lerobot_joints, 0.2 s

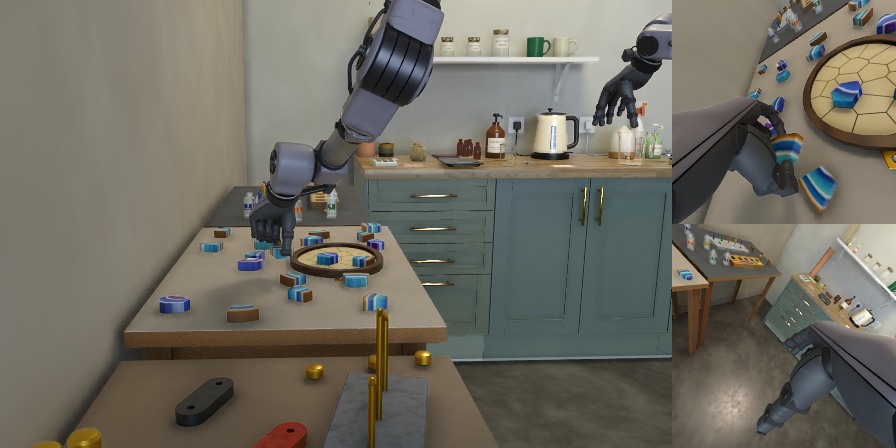R joints -32 43 136 16 -63 34, 344 -358 303, 0 0 -100, 100 0 0, 96, tips 15 -12 123, 26 105 124, 5 106 125, -16 106 122, -40 102 103. L joints -23 26 84 20 -25 11, 310 467 51, 0 0 -100, -99 -14 0, 19, tips 15 -23 108, 23 -70 109, 5 -44 63, -12 -42 56, -28 -40 51. Torso joints 742. Base. Camera -933 742 375, 93 -30 -20, -30 -95 0
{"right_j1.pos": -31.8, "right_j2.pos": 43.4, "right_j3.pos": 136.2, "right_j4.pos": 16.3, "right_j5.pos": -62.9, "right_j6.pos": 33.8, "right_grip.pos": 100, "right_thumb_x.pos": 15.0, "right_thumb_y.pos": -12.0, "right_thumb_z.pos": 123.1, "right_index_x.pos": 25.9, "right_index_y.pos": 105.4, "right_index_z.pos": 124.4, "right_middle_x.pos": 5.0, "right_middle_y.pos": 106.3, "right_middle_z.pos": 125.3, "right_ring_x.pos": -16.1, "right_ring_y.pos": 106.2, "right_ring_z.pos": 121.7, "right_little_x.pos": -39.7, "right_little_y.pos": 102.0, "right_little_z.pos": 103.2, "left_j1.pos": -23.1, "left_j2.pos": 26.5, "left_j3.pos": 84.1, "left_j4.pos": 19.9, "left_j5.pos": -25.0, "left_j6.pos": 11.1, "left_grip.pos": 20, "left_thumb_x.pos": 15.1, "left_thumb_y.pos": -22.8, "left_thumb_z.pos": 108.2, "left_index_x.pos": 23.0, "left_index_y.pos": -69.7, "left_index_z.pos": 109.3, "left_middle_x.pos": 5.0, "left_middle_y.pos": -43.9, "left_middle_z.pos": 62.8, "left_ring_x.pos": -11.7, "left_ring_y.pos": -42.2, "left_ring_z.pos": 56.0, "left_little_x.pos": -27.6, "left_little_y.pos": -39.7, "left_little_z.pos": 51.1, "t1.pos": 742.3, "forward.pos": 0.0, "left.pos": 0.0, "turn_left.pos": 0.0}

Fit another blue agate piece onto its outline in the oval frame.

{"right_j1.pos": -31.8, "right_j2.pos": 43.4, "right_j3.pos": 136.2, "right_j4.pos": 16.3, "right_j5.pos": -62.9, "right_j6.pos": 33.8, "right_grip.pos": 100, "right_thumb_x.pos": 15.0, "right_thumb_y.pos": -12.0, "right_thumb_z.pos": 123.1, "right_index_x.pos": 25.9, "right_index_y.pos": 105.4, "right_index_z.pos": 124.4, "right_middle_x.pos": 5.0, "right_middle_y.pos": 106.3, "right_middle_z.pos": 125.3, "right_ring_x.pos": -16.1, "right_ring_y.pos": 106.2, "right_ring_z.pos": 121.8, "right_little_x.pos": -39.7, "right_little_y.pos": 102.0, "right_little_z.pos": 103.2, "left_j1.pos": -22.5, "left_j2.pos": 30.5, "left_j3.pos": 86.4, "left_j4.pos": 48.0, "left_j5.pos": -29.5, "left_j6.pos": -25.3, "left_grip.pos": 4, "left_thumb_x.pos": 16.5, "left_thumb_y.pos": -30.7, "left_thumb_z.pos": 106.1, "left_index_x.pos": 23.0, "left_index_y.pos": -61.6, "left_index_z.pos": 106.3, "left_middle_x.pos": 5.0, "left_middle_y.pos": -43.9, "left_middle_z.pos": 62.7, "left_ring_x.pos": -11.6, "left_ring_y.pos": -42.3, "left_ring_z.pos": 55.9, "left_little_x.pos": -27.4, "left_little_y.pos": -39.7, "left_little_z.pos": 51.0, "t1.pos": 742.3, "forward.pos": 0.1, "left.pos": 0.0, "turn_left.pos": 0.0}
